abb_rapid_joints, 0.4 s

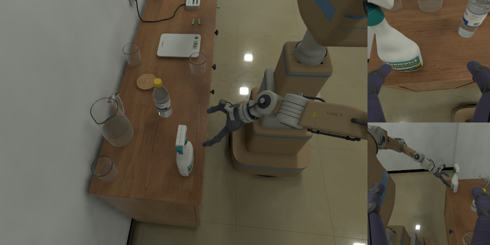R joints 72 57 -43 133 -42 26 -166, 285 -67 560, -4 96 -27, 99 0 -12, 126, tips 0 -74 146, 0 74 147. L joints -11 69 -21 115 -12 -34 165, 411 423 179, 72 -3 -69, -4 -100 -1, 115, tips 0 66 146, 0 -65 147. Torso joints 656. Camera 398 828 913, 12 -49 -86, -99 -11 -7
T_ROB_R: MoveAbsJ [71.7,56.8,-42.8,132.8,-42.0,26.1,-166.1], vmax, fine, tool0;
T_ROB_R: g_MoveTo 126.1;
T_ROB_R: Set_thumb [0.0,-74.4,146.1];
T_ROB_R: Set_index [0.0,73.6,146.7];
T_ROB_L: MoveAbsJ [-11.4,68.8,-20.7,115.3,-11.8,-34.5,164.8], vmax, fine, tool0;
T_ROB_L: g_MoveTo 114.5;
T_ROB_L: Set_thumb [0.0,65.9,146.0];
T_ROB_L: Set_index [0.0,-65.2,147.0];
Set_torso [656.2];

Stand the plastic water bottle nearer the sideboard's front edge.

T_ROB_R: MoveAbsJ [71.7,56.8,-42.8,132.8,-42.1,26.1,-166.1], vmax, fine, tool0;
T_ROB_L: MoveAbsJ [-2.0,53.6,-26.9,114.8,-9.7,-38.6,148.7], vmax, fine, tool0;
T_ROB_L: g_MoveTo 115.0;
T_ROB_L: Set_thumb [0.0,66.0,145.9];
T_ROB_L: Set_index [0.0,-65.7,146.9];
